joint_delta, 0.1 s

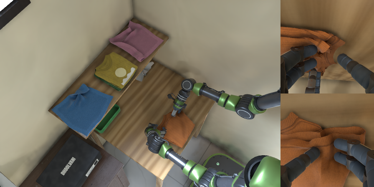R joints -3 15 66 50 -83 85, 551 -91 823, 0 17 -99, 0 -99 -17, 20, tips 0 -19 145, 12 18 146, -12 17 147. L joints -4 9 70 -138 39 -5, 579 54 831, 0 -61 -79, 100 0 0, 30, tips 0 24 146, 12 -23 147, -12 -23 147. Torso joints 729. Base. Camera 282 552 2493, 29 -34 -90, -81 -58 -4

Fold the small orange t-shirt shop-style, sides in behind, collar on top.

R495499503500502505492t500504500i500496500m500495500 L500500500500500499501t500500500i500499500m500500500
